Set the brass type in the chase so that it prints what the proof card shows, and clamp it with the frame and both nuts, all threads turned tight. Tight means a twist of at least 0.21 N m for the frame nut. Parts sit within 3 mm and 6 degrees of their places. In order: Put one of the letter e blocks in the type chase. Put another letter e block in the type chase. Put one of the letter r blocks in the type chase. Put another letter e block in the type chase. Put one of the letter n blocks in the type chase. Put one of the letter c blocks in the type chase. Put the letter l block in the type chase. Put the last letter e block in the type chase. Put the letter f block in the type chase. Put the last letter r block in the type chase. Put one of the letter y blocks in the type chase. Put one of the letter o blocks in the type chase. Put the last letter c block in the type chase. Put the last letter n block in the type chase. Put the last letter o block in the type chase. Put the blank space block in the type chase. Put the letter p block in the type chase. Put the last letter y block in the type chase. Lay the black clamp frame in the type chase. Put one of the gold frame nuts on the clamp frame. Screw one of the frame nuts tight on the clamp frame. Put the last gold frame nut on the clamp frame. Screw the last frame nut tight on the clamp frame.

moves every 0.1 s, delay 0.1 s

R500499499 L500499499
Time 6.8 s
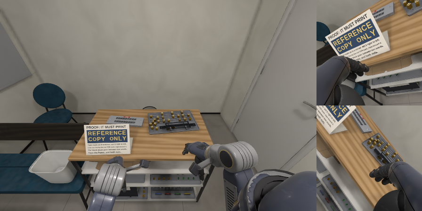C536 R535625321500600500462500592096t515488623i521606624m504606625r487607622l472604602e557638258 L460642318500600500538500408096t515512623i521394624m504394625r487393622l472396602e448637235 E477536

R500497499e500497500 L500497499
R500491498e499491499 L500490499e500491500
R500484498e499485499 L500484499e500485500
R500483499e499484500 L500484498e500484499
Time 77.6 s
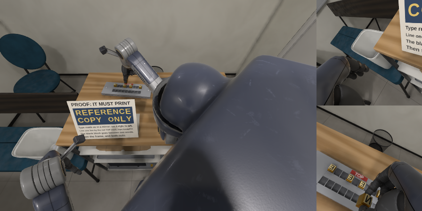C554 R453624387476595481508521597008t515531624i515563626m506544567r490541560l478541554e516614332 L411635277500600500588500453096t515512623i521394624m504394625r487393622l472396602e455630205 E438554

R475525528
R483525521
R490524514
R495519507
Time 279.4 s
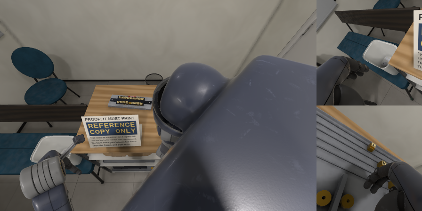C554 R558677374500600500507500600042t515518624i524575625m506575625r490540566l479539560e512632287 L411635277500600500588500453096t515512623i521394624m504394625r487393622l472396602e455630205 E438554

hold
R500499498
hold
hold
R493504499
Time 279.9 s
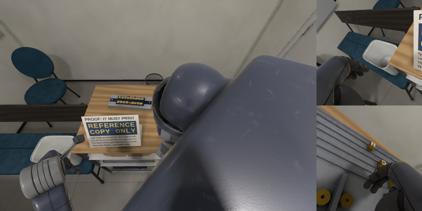C554 R558677374500600500507500600042t515518624i524575625m506575625r490540566l479539560e512632288 L411635277500600500588500453096t515512623i521394624m504394625r487393622l472396602e455630205 E438554

R486510499500499500500
R487515498
R493517498
R498515499
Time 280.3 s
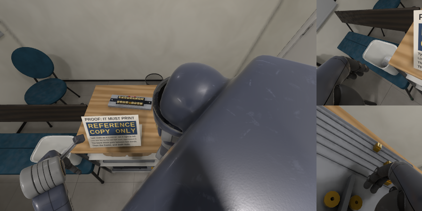C554 R554681374500600500507500600042t515518624i524575625m506575625r490540566l479539560e511632285 L411635277500600500588500453096t515512623i521394624m504394625r487393622l472396602e455630205 E438554

R500511499
R500507499
R500503499
R500501499
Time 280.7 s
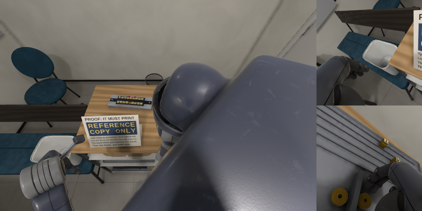C554 R553687374500600500507500600042t515518624i524575625m506575625r490540566l479539560e511632284 L411635277500600500588500453096t515512623i521394624m504394625r487393622l472396602e455630205 E438554

hold
hold
Rt500504500i500495500m500496500
Rt500512500i500488500m500488500
Rt500512500i500488500m500488500
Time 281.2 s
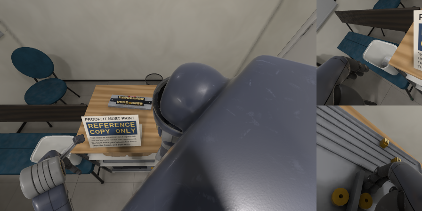C554 R553687374500600500506500600041t515519624i524574626m506575625r490540566l479539560e511632284 L411635277500600500588500453096t515512623i521394624m504394625r487393622l472396602e455630205 E438554

Rt500511500m500489500
Rt500501500
Rt500503499i499497499m500498499r500500499l500500499
Rt501507498i499496499m500497498r500500497l501500497
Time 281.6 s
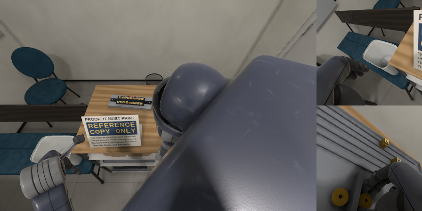C554 R553687374500600500506500600022t515527625i524564626m506564626r490540566l479539560e511632284 L411635277500600500588500453096t515512623i521394624m504394625r487393622l472396602e455630205 E438554

Rm500498498
Rt501510498i500495499m500496498r500500497l501500497
Rr500500497l500500497
Rt500509498i499495499r500500497
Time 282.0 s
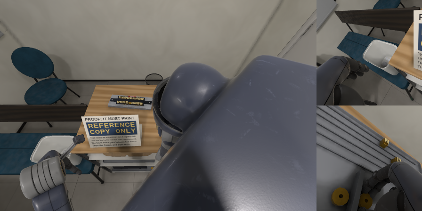C554 R553687374500600500506500600021t515528625i524563626m506564625r490540563l479539557e511632284 L411635277500600500588500453096t515512623i521394624m504394625r487393622l472396602e455630205 E438554

hold
Rt500508498r500501497l500501498
R501498499
R501493499
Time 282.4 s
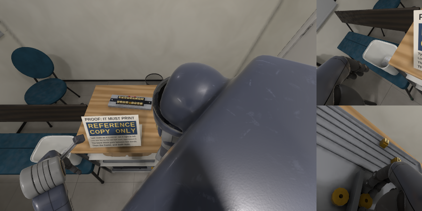C554 R553687374500600500506500600021t515528625i524563626m506564625r490540560l479539554e511632284 L411635277500600500588500453096t515512623i521394624m504394625r487393622l472396602e455630205 E438554

R501487499
R500478499t501508498r499501499l500501499
R498472499
R492477501
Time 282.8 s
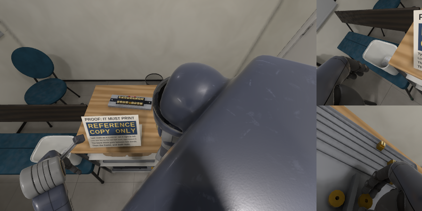C554 R553682374500600500507500600021t515528625i524563626m506564625r490541558l479540553e511632284 L411635277500600500588500453096t515512623i521394624m504394625r487393622l472396602e455630205 E438554

R485486503
R475492505500501500500
R467494506
R461494508
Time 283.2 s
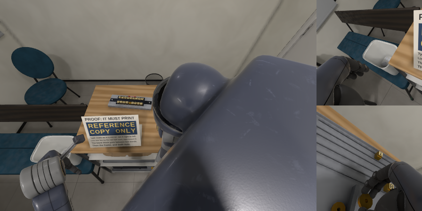C554 R546675376500600500507500600021t515528624i524563626m506564625r490541558l478541552e511632282 L411635277500600500588500453096t515512623i521394624m504394625r487393622l472396602e455630205 E438554

R457495509
R455496509500501501500
R455497510
R455498511
